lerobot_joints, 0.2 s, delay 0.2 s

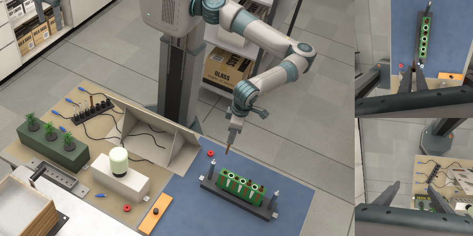R joints 112 59 -91 117 -71 101 -120, 495 -322 439, 0 0 -100, 0 100 0, 90. L joints 73 84 -70 104 91 -94 -54, 476 575 280, -1 -3 -100, 96 28 -2, 12. Torso joints 816. Base. Camera 1415 825 1414, -59 -31 -74, -54 84 7
{"right_j1.pos": 112.2, "right_j2.pos": 59.3, "right_j3.pos": -90.6, "right_j4.pos": 117.2, "right_j5.pos": -71.3, "right_j6.pos": 101.1, "right_j7.pos": -120.3, "right_grip.pos": 70, "left_j1.pos": 73.2, "left_j2.pos": 83.7, "left_j3.pos": -70.0, "left_j4.pos": 103.5, "left_j5.pos": 90.5, "left_j6.pos": -93.6, "left_j7.pos": -54.3, "left_grip.pos": 9, "t1.pos": 815.7, "forward.pos": 0.0, "left.pos": 0.0, "turn_left.pos": 0.0}

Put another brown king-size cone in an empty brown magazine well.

{"right_j1.pos": 112.4, "right_j2.pos": 59.2, "right_j3.pos": -90.5, "right_j4.pos": 117.1, "right_j5.pos": -71.1, "right_j6.pos": 101.3, "right_j7.pos": -120.2, "right_grip.pos": 70, "left_j1.pos": 73.9, "left_j2.pos": 80.4, "left_j3.pos": -75.0, "left_j4.pos": 86.9, "left_j5.pos": 88.0, "left_j6.pos": -88.8, "left_j7.pos": -74.3, "left_grip.pos": 7, "t1.pos": 813.9, "forward.pos": 0.0, "left.pos": -0.1, "turn_left.pos": 0.0}
